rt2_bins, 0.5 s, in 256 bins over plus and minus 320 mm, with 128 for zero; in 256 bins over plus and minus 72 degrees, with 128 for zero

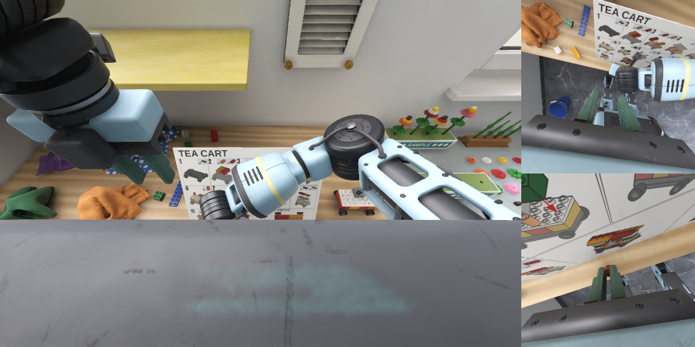R 260 97 41, -1 0 -100, -14 -99 0, 8. L 259 162 403, 0 0 -100, 0 -100 0, 35. Base. Head 0 57. Camera 119 1 621, 54 0 -84, 0 -100 0

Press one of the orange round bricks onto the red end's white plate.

0 116 75 137 128 128 104 254 128 128 128 128 128 128 175 128 128 128 128 128
